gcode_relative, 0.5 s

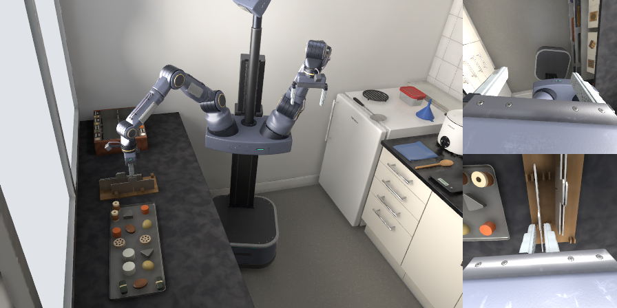R 456 -549 127, 0 0 -100, -95 -31 0, 14. L 428 208 517, 0 0 -100, 0 -100 0, 110. Base. Camera 1940 -110 1248, -83 1 -56, -2 100 5

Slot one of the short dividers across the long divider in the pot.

T1 G91 G1 X0.2 Y-0.3 Z-35.6
